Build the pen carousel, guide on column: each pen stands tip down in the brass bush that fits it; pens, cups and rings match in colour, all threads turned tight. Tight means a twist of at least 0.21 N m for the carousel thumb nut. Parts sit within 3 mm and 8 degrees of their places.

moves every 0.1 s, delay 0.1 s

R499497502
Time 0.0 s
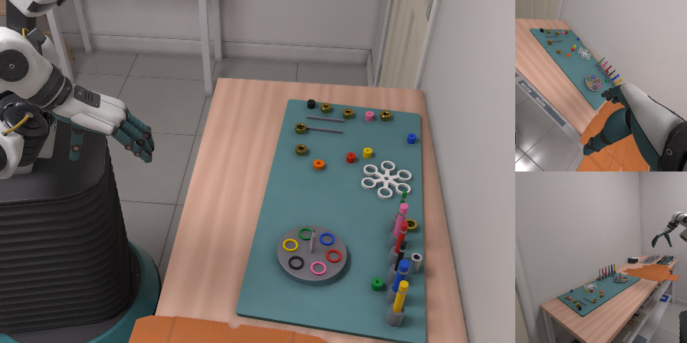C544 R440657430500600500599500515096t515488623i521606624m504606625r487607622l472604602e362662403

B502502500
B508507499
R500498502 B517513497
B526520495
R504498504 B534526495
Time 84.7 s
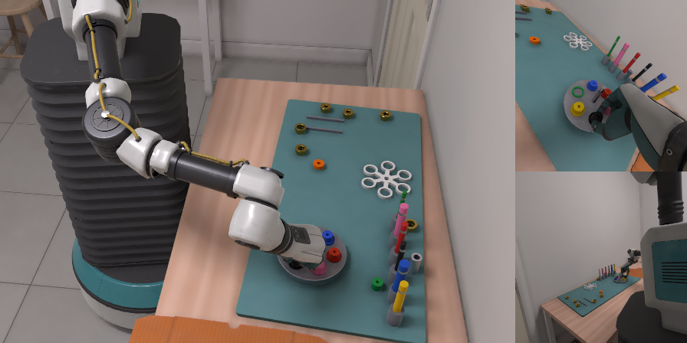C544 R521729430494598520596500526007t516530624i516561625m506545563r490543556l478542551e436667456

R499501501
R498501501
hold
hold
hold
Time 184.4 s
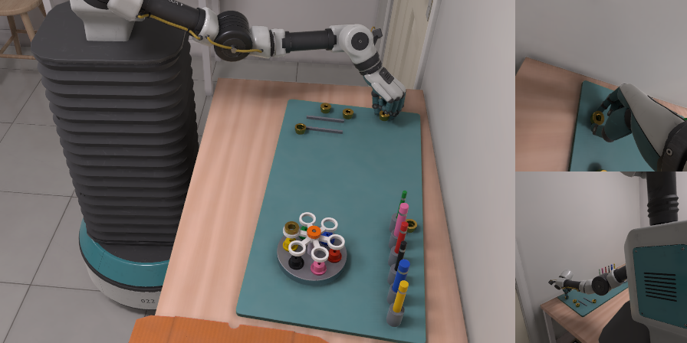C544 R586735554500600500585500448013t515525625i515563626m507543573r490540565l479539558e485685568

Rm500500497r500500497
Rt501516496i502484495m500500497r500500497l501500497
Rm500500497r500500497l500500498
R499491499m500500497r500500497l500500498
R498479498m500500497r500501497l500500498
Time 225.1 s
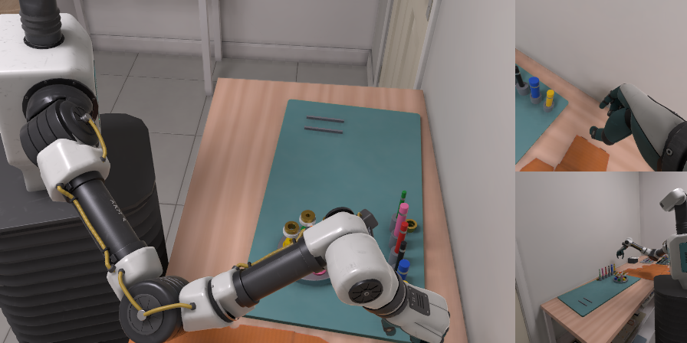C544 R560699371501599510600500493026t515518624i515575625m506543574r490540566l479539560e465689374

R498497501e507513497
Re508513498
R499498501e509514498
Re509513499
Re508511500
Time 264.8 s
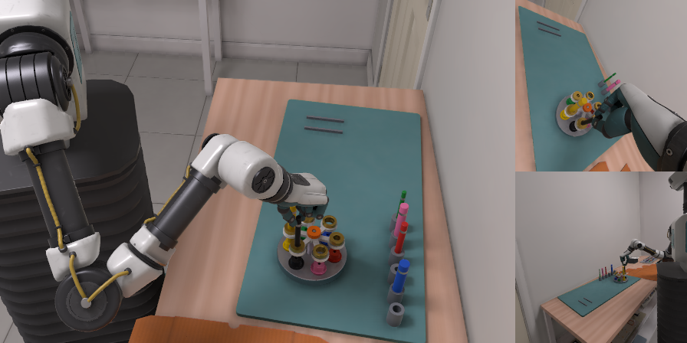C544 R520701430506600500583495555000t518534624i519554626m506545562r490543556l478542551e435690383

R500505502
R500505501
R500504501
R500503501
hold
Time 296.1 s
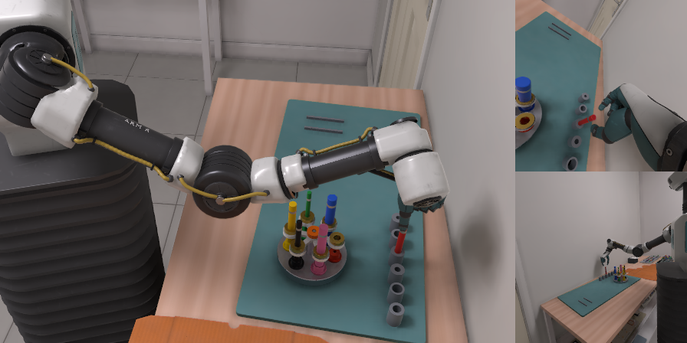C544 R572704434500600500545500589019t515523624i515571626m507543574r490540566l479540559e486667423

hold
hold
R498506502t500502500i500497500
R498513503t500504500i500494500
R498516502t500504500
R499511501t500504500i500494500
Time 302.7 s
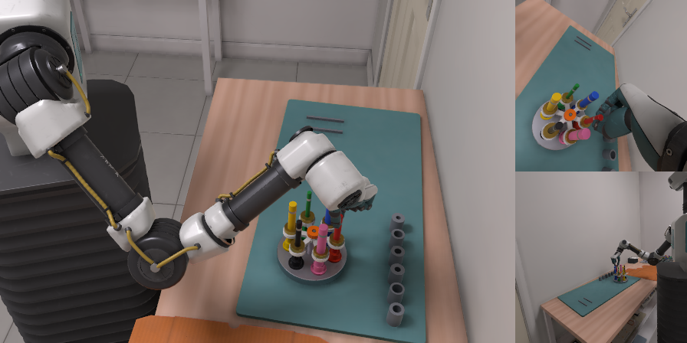C544 R540704435501600501545499589002t515532624i516555626m507545563r490543556l478542551e460690403

Rt500507498i501493497
R499498501t501500500i500499500
R498497501t500498500i500502500
R498495501t500496500i500504500
R499487501t500490500i499514499m500500502r500499502l500499501
R500478499t500489500i499515499m500499505r500498504l500500503
R505468491t500496500i499510500m500499504r500499503l500499504
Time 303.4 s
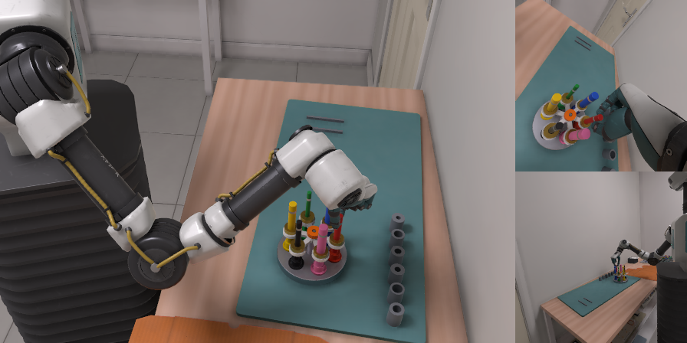C544 R540701434501600501545499589015t515524624i516564626m507545564r490542558l478541552e462688402

R511464482m499499507r500499506
R515467476499500500500m499500506r500499505l501497504
R516474476499500501500m500500505r500499505l501498503
R512482481l501499503
R509486487
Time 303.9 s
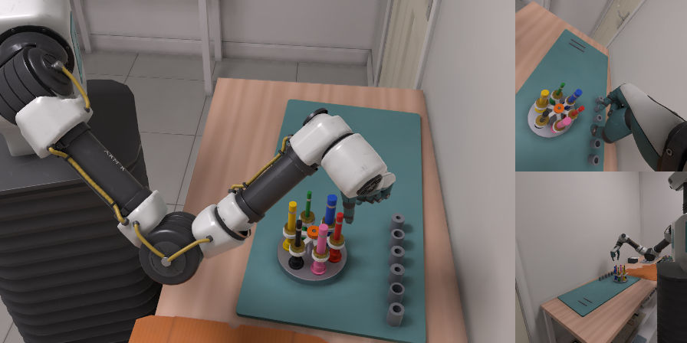C544 R546688425500600500545500589020t515523624i515571626m506543573r490540565l479539558e470678399

R503492493m500500501l500500501
hold
hold
hold
hold
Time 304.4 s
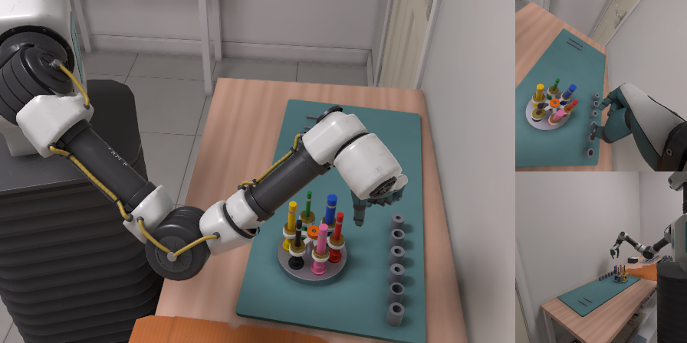C544 R548686422500600500545500589019t515523624i515571626m507543574r490540566l479539559e471676398

hold
hold
R499499502
hold
hold
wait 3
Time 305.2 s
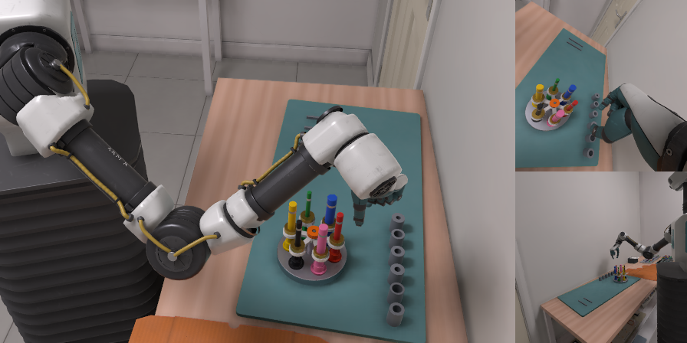C544 R548686422500600500545500589019t515523624i515571626m507543574r490540566l479539559e471676398

hold
hold
hold
hold
hold
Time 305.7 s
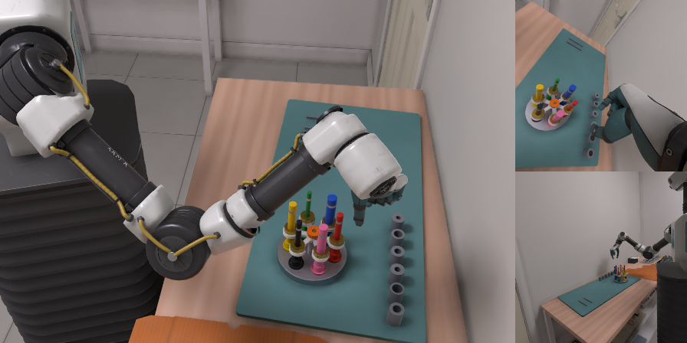C544 R548686422500600500545500589019t515523624i515571626m507543574r490540566l479539559e471676398

done
